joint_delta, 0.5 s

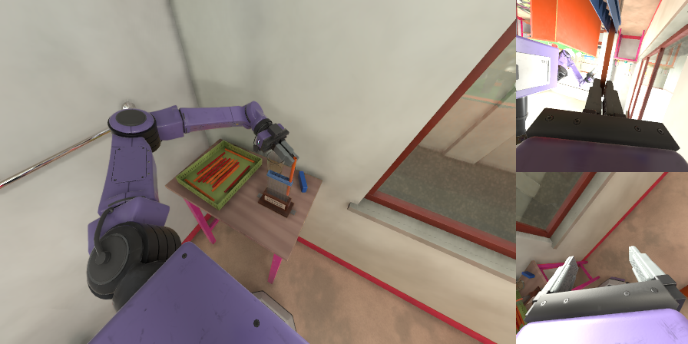R joints 137 136 88 141 43 124 -7, 299 -479 293, 58 -6 -81, -46 -84 -27, 94. L joints 111 60 60 90 149 92 54, 483 175 281, -26 -92 -28, 96 -27 0, 10. Torso joints 772. Base. Head 35 49. Camera 114 45 657, 54 38 -75, 57 -82 0

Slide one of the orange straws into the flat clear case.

R500501500500500500499500 L427481479481505470428508
